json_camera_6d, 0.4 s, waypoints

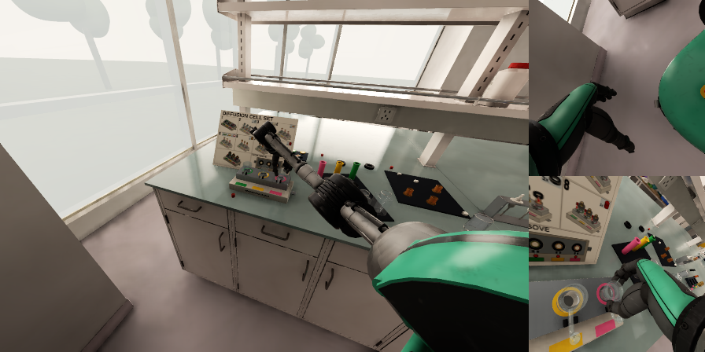R 74 -20 763, -2 84 54, 83 -29 48, 37, tips 14 20 124, 24 73 125, 7 72 125, -10 43 56, -22 41 51. L -359 861 339, -12 92 36, 47 37 -80, 96, tips 15 12 123, 21 -106 124, 4 -106 125, -13 -107 122, -28 -104 102. Base. Head -32 28. Camera 1344, 5 -84 -54
{"right": {"position": [0.074, -0.020, 0.763], "rotation": [-0.562, -0.458, 0.689, 0.827, -0.286, 0.484], "gripper": 0.037, "thumb": [0.014, 0.020, 0.124], "index": [0.024, 0.073, 0.125], "middle": [0.007, 0.072, 0.125], "ring": [-0.010, 0.043, 0.056], "little": [-0.022, 0.041, 0.051]}, "left": {"position": [-0.359, 0.861, 0.339], "rotation": [0.874, -0.077, 0.481, 0.472, 0.374, -0.798], "gripper": 0.096, "thumb": [0.015, 0.012, 0.123], "index": [0.021, -0.106, 0.124], "middle": [0.004, -0.106, 0.125], "ring": [-0.013, -0.107, 0.122], "little": [-0.028, -0.104, 0.102]}, "base": [0.000, 0.000, 0.000], "head": [-0.558, 0.490]}

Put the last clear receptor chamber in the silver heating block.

{"right": {"position": [0.074, -0.019, 0.763], "rotation": [-0.562, -0.457, 0.690, 0.827, -0.285, 0.485], "gripper": 0.047, "thumb": [0.014, 0.014, 0.124], "index": [0.023, 0.079, 0.125], "middle": [0.007, 0.078, 0.125], "ring": [-0.011, 0.042, 0.056], "little": [-0.021, 0.041, 0.051]}, "left": {"position": [-0.359, 0.861, 0.339], "rotation": [0.874, -0.076, 0.481, 0.472, 0.373, -0.799], "gripper": 0.096, "thumb": [0.015, 0.012, 0.123], "index": [0.021, -0.106, 0.124], "middle": [0.004, -0.106, 0.125], "ring": [-0.013, -0.107, 0.122], "little": [-0.028, -0.104, 0.102]}, "base": [0.000, 0.000, 0.000], "head": [-0.558, 0.490]}
